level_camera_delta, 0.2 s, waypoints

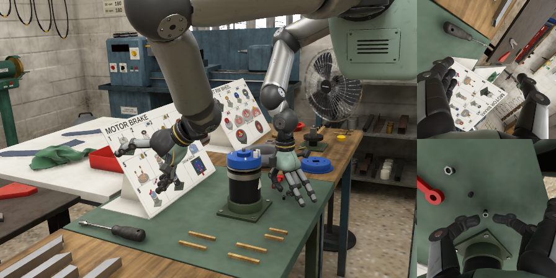R 214 522 1133, 0 100 0, 52 0 -85, 20, tips 0 -20 129, 23 102 129, 0 18 131, -23 101 131. L -183 341 926, -71 62 34, -69 -70 -17, 117, tips 0 69 145, 23 -66 147, 0 -66 147, -23 -66 147. Base. Camera 543, -1 28 96, 100 5 0

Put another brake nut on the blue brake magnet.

R500509500500500500501t500499500i500500500r500502498 L500500500t500501500m500499500r500500500
